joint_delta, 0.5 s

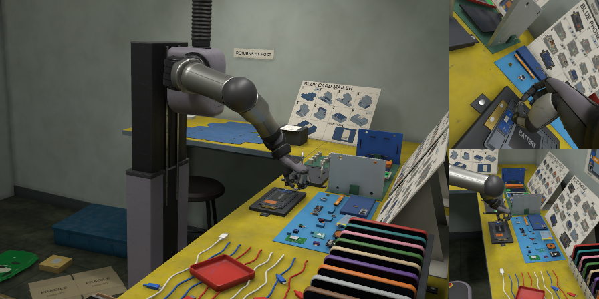R joints 87 31 57 121 29 74 -67, 414 -16 30, 0 0 -100, 100 -3 0, 4, tips 15 26 91, 15 48 92, 5 37 56, -8 35 50. Torso joints 807. Base. Camera 831 -1435 515, -42 88 -24, 90 44 4

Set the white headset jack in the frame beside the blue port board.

R489486502495496508509496t500504498i501496498m500500500r500500500 B500500500
